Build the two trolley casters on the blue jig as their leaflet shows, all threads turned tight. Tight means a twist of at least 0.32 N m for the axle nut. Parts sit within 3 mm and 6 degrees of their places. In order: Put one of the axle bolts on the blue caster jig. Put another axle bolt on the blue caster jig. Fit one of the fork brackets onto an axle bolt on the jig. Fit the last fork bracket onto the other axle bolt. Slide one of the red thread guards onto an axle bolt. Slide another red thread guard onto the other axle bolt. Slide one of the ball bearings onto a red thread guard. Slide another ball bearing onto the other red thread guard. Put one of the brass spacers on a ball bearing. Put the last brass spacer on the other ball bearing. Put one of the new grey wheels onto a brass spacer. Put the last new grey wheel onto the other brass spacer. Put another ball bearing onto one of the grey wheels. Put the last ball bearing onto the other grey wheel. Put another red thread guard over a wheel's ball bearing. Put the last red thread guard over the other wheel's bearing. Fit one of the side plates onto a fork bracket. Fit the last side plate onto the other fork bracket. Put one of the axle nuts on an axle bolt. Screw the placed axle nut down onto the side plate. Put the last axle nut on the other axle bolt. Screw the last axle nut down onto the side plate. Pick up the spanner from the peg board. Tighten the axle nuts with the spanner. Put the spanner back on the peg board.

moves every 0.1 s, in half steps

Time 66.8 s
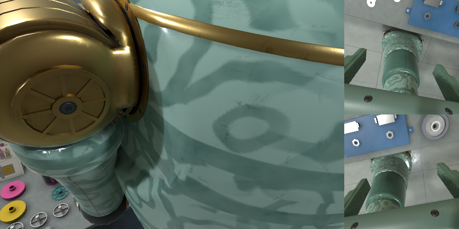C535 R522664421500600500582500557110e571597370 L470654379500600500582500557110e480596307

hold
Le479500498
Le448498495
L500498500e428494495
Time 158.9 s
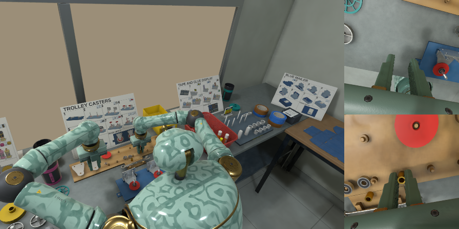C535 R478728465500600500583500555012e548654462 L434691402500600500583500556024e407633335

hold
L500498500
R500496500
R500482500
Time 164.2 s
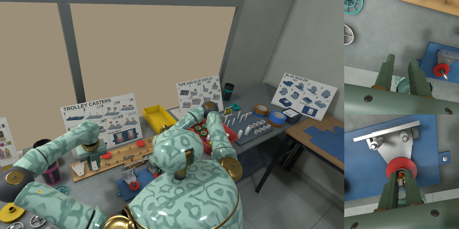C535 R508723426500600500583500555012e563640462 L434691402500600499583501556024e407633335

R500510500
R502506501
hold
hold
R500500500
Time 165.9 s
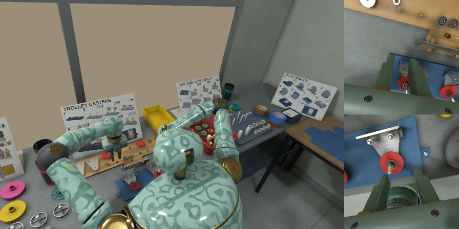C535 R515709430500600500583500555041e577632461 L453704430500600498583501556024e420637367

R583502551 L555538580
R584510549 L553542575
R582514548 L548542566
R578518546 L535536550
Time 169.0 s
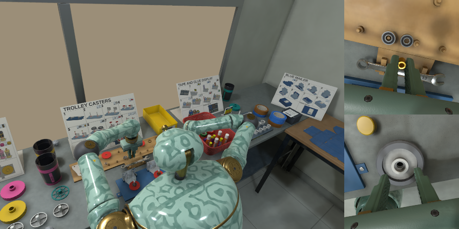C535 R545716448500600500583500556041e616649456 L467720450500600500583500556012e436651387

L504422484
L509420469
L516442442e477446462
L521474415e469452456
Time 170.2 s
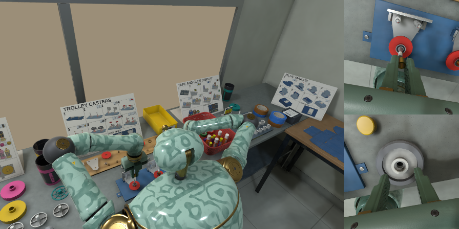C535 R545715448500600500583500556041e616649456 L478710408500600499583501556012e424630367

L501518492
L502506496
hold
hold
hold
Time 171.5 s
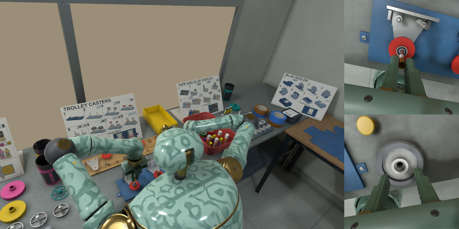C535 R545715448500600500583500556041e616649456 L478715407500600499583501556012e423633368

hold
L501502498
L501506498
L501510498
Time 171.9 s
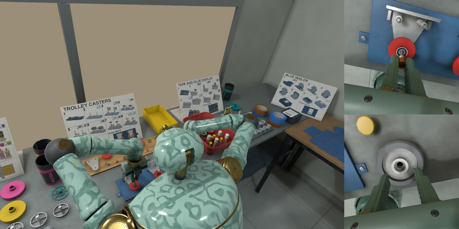C535 R545715448500600500583500556041e616649456 L478716407500600499583501556012e423633369

L501510498
L500510500
L499508502
L499506502
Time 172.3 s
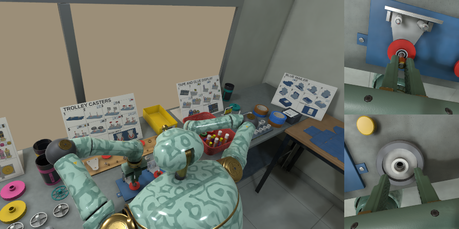C535 R545715448500600500583500556041e616649456 L478718407500600499583501556012e423635370

L499504497
L501502494
L504502495
L504502500
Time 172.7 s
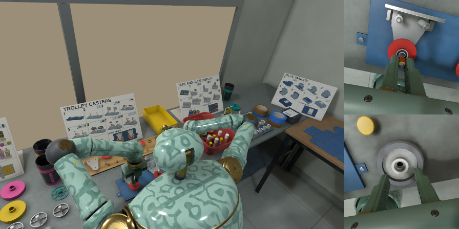C535 R545716448500600500583500556041e616649456 L479719407500600499583501556012e423635370

L504502502
L501502503
L498504499
L498506499
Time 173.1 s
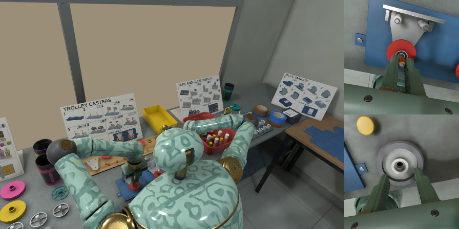C535 R545716448500600500583500556041e616649456 L478720407500600499583501556012e424636370

L499508497
L501510498
L501510498
L500510500
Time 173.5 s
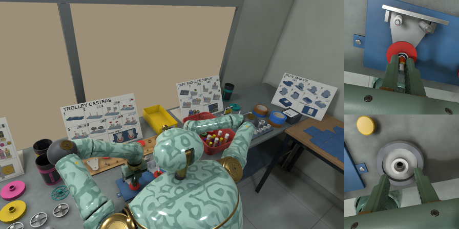C535 R545716448500600500583500556041e616649456 L478722407500600499583501556012e423637371

L501510498
L501510498
hold
hold
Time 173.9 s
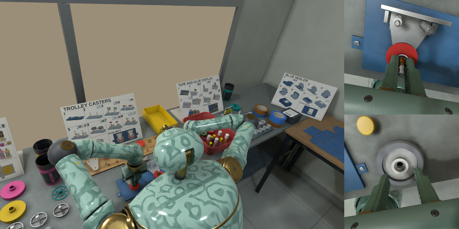C535 R545715448500600500583500556041e616649456 L478723407500600499583501556012e423638372

R499516497 L501502498500500500510
R497532497 L501498498500500500507
R499540497 L500480500
R499540497 L500456500
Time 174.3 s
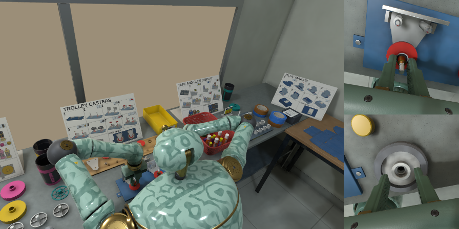C535 R544723448500600500583500556041e614651457 L478721407500600499583501556019e423637371

R501536498 L500430500
R500530500 L496414498500502500512
R500516500 L474414495
R501504498500500500460 L445428492
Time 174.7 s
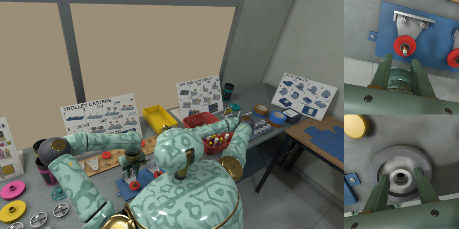C535 R544728448500600500583500556041e613654458 L474703407500600500583500556031e423628363

L420448490
L404466490
L399476487
L397476487
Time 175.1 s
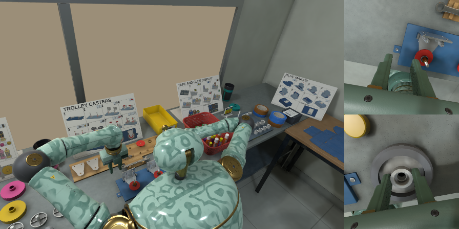C535 R544728448500600499583500556034e613654458 L454696404500600500583500556031e414628348

L400476485
L408478487
L428484491
L450490494
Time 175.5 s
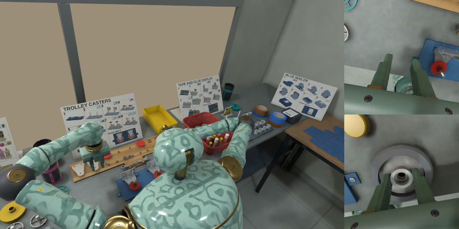C535 R544728448500600500583500556034e613654458 L437691402500600500583500556031e408631336

L474494495
hold
hold
L500500500
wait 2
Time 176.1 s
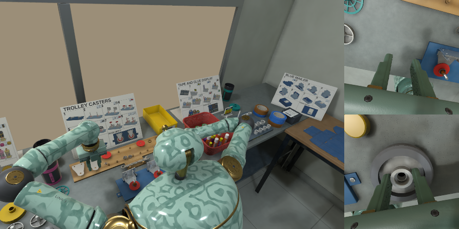C535 R544728448500600499583500556034e613654458 L434691402500600499583500556031e408632335

R500484500
R500464500
R501444498
R499428497
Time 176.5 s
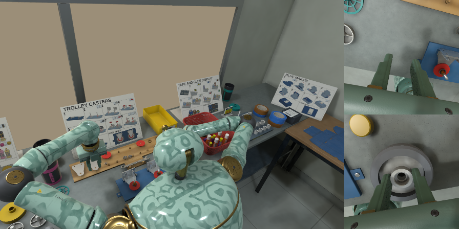C535 R544721448500600500583500556034e614651457 L434691402500600499583501556031e408632335

R491416492
R478412484
R452434469
R428464454
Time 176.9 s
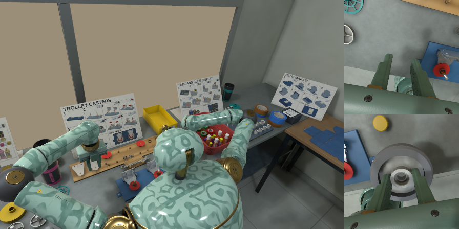C535 R539705444500600500583500556034e609641457 L434691402500600499583501556031e408632335

R414486446
R411496444
R411500443
R411502443
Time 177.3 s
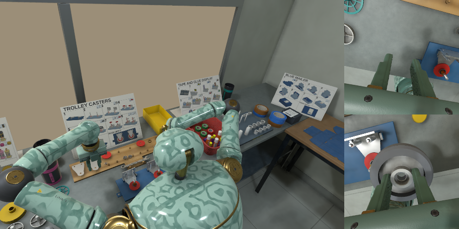C535 R520703433501600500583499555034e584631459 L434691402500600499583501556031e408632335

R411502443
R414502446
R425502451
R439506459
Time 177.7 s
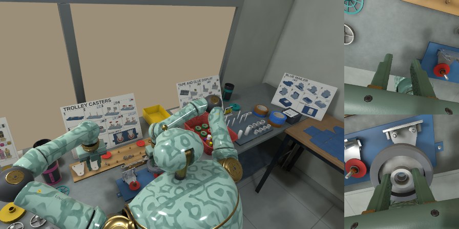C535 R502704422501600500583499555034e562627456 L434691402500600499583501556031e408632335

R461518475
R481526488
R493518495
R499506497
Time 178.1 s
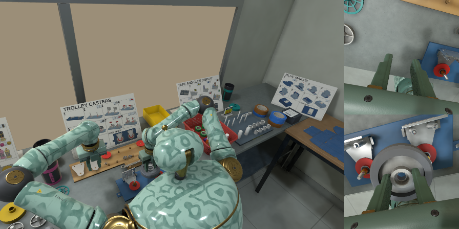C535 R497708419501600500583500555034e554629455 L434691402500600499583501556031e408632335

hold
hold
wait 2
R487498490
R472498479
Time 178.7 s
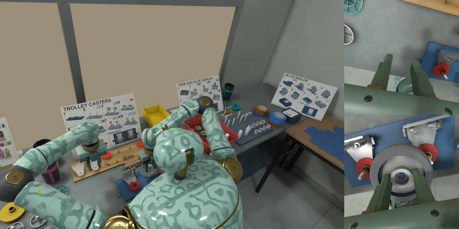C535 R496708418501600500583500556034e553629454 L434691402500600499583501556031e408632335

R461498470
R456498466
R454498465
R454500465
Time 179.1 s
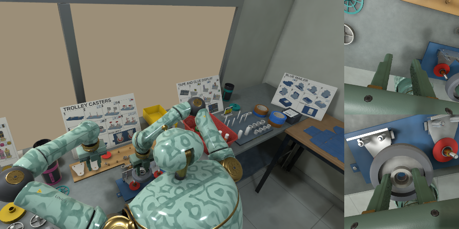C535 R486708411501600500583499555034e542628449 L434691402500600499583501556031e408632335

R461500470
R471498477
R484498487
hold
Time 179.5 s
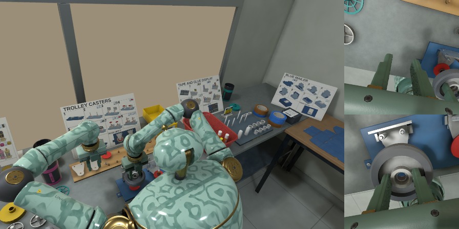C535 R479708406501600500583499555034e535629445 L434691402500600499583501556031e408632335

hold
hold
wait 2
R502498501
hold
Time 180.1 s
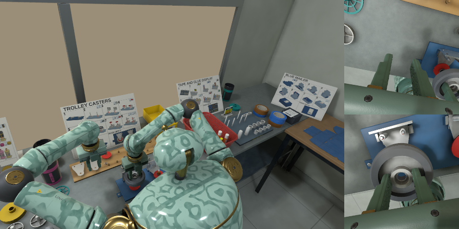C535 R479708406501600500583500555034e535629445 L434691402500600499583501556031e408632335

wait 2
R501500498
R501502498
R502506496
R501508498
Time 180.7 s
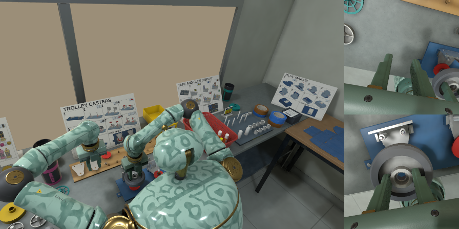C535 R479709406501600500583500555034e535629445 L434691402500600499583501556031e408632335

R501510498
R501510498
R501508498
R501508498
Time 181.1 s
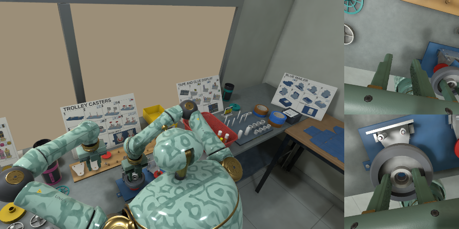C535 R479712406501600500583500555034e534631445 L434691402500600499583501556031e408632335

R500510500
R500510500
R503510499
R503510499
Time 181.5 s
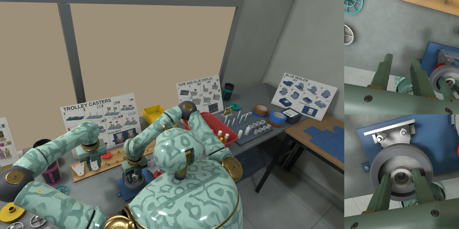C535 R479714406501600500583500555034e533632445 L434691402500600499583501556031e408632335

R500508500
R500508500
R501510498
R501510498
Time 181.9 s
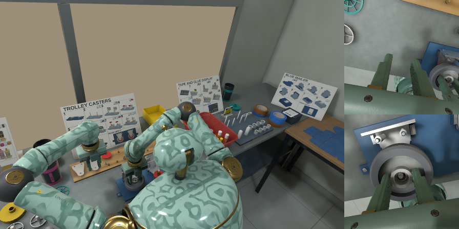C535 R479717406501600500583500555034e533634446 L434691402500600499583501556031e408632335

R501508498
R502508501
R502508501
R499510502
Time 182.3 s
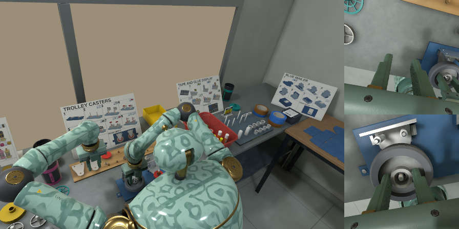C535 R479718406500600500583500555034e532634446 L434691402500600500583501556031e408632335

R500512500
R501498498500500500500
hold
hold
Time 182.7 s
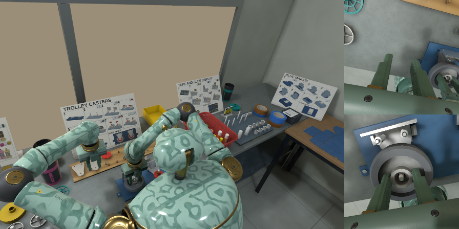C535 R479718406500600500583500555034e532634446 L434691402500600499583501556031e408632335

hold
hold
hold
R502498501
R499500502
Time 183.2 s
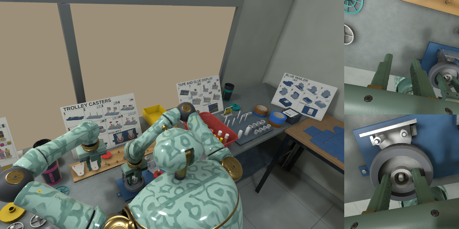C535 R479718406500600500583500555034e532634446 L434691402500600499583501556031e408632335

R497502501
R499502497
R502502494
R504502495
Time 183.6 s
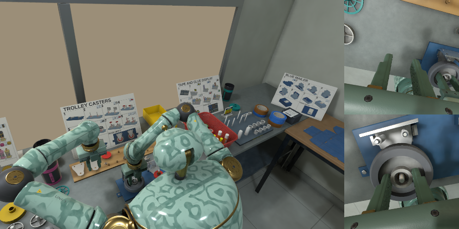C535 R479719406500600500583500555034e532635445 L434691402500600499583501556031e408632335

R505502498
R506502502
hold
R500500500
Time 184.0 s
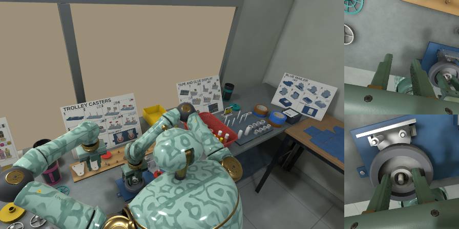C535 R480720406500600500583500555034e532635446 L434691402500600499583501556031e408632335

hold
R499498497
hold
hold
hold
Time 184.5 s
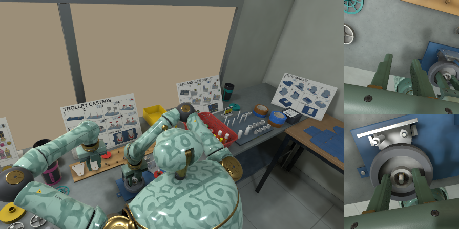C535 R479720406500600500583500555034e532635446 L434691402500600499583501556031e408632335

hold
hold
R500502500
R500508500
R501510498
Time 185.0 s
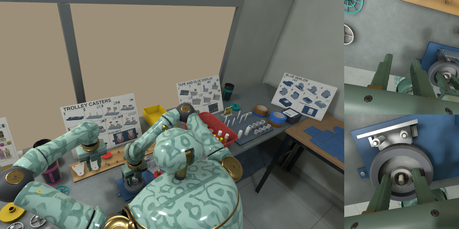C535 R479721406500600501583500555034e531636446 L434691402500600499583501556031e408632335

R502510496
hold
hold
hold
R500498500
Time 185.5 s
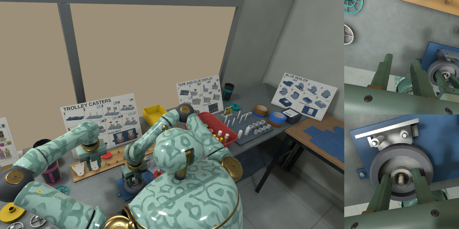C535 R479722406500600500583500555034e531636446 L434691402500600499583501556031e408632335

hold
hold
hold
hold
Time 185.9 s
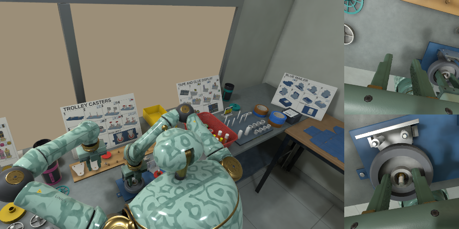C535 R479722406500600500583500555034e531636446 L434691402500600499583501556031e408632335

R501500498500500500510
R501500498500500500506
hold
hold
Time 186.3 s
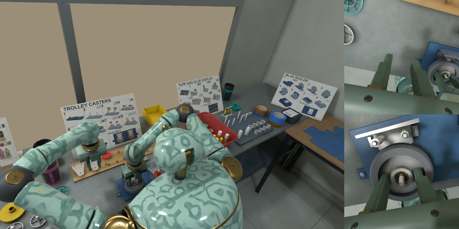C535 R479722406500600500583500555040e531636446 L434691402500600499583501556031e408632335

R503488499 L506502507
R503468499 L512508523
R508448508 L521518542
R516432524 L530526558
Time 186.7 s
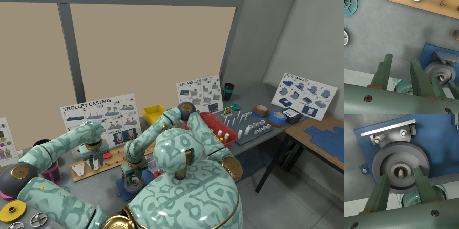C535 R480716407500600500583500555040e534633446 L437693407500600499583501556031e409632340

R532442548 L537532572
R547472574 L540534580
R557496590 L540534584
R560502593 L540536584
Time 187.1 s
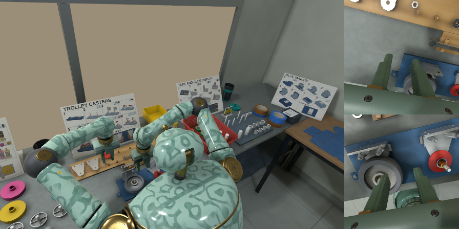C535 R489708421500600500583500555040e549630453 L444701424500600499583501556031e415635359

R560502593 L541536583
R563502592 L541536583
R561502591 L540536580
R560502593 L537536577
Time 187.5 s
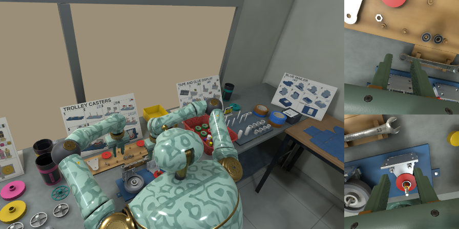C535 R502709441500600499583501556040e569634461 L453709441500600499583501556031e426642376

R560502593 L530532563
R560504593 L522524544
R560502593 L512514527
R560502593 L506504511
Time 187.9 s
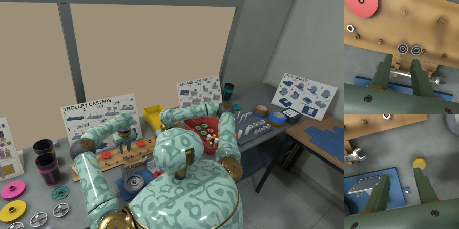C535 R515709461499600499583501556040e586640463 L458714452500600499583501556031e434648385

R560504593
R559504590
R557508590
R556518587
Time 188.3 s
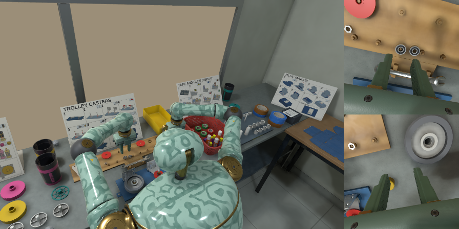C535 R527711481499600499583501556040e597646463 L458714452500600500583501556031e434648385

R547522574
R534520554
R520512530
R508506512
